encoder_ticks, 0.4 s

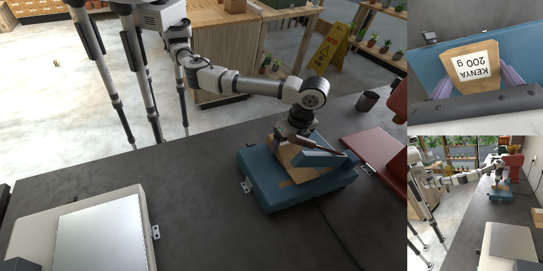R joints 52 98 -84 48 -85 103 -139, 825 -307 999, -5 6 -100, 70 72 0, 83. Torso joints 624. Camera 789 -822 1531, -32 61 -73, 90 44 -2
2644,3165,1090,2593,1084,3219,466,83,624

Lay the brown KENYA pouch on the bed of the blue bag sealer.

2605,3165,1083,2538,1076,3214,451,81,624
